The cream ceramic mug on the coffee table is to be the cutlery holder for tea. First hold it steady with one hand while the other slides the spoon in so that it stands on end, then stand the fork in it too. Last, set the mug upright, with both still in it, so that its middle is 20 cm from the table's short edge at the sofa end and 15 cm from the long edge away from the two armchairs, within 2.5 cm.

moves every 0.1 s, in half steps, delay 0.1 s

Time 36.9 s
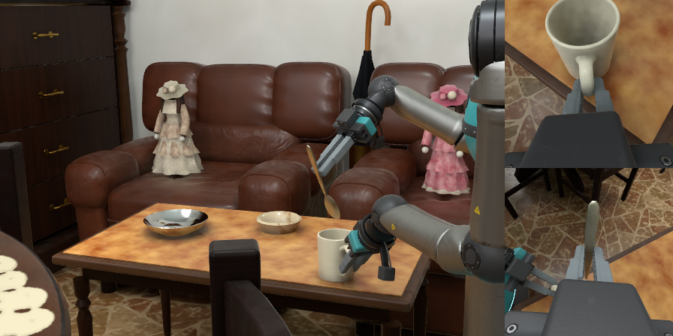C513 R531586584435561454442500581011e629576590 L546636577478569568595500531014e583589473

R500510500
hold
hold
R503502501
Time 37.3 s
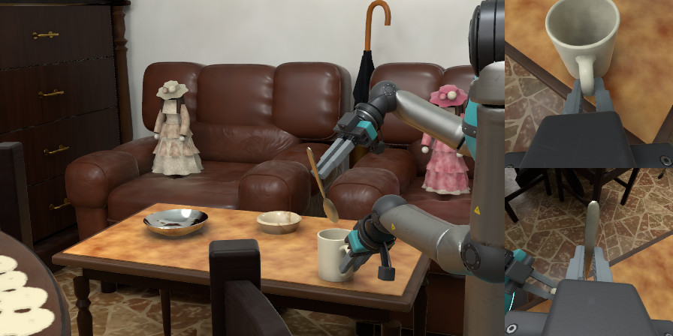C513 R531587583434559453442500581011e629576589 L546636577478569568595500531014e583589473

R505506502499500503500
R508516503
R511528503497500504500
R512540505
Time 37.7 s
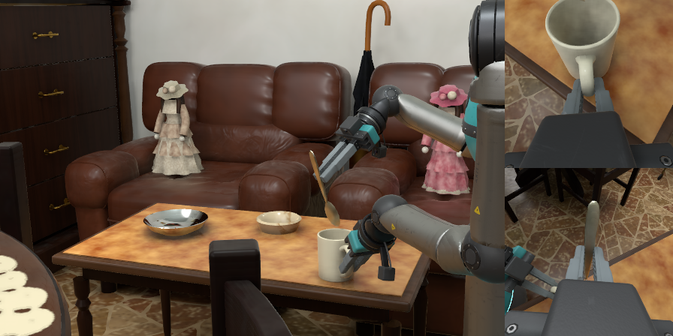C513 R533590584434558453442500581011e631577588 L546636577478569568595500531014e583589473

R511548508
R509552509500502500500
R508552507
R510552506
